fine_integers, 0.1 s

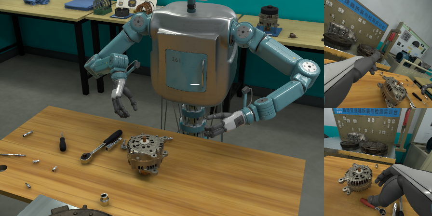R 466 -123 196, 5 57 -82, 98 -17 -5, 40, tips 15 19 125, 21 74 126, 4 75 126. L 513 207 230, 0 -95 -33, -100 0 0, 0, tips 64 -96 80, 23 -81 105, 5 -84 111. Base. Camera 1671 512 958, -81 -33 -48, -38 93 -1
46631,-12286,19558,-20392,-16856,-5927,4044,1510,1891,12473,2132,7412,12572,392,7458,12555,51298,20728,23004,14455,-14540,10340,0,6406,-9576,7965,2287,-8053,10482,514,-8410,11091,0,0,0

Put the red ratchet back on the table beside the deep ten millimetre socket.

47094,-11876,18718,-21774,-17476,-4439,4031,1523,1820,12401,2108,7481,12575,397,7506,12526,51780,21667,22582,14602,-14612,10311,0,6346,-9634,7918,2260,-8033,10441,518,-8419,11090,-9,-5,-4
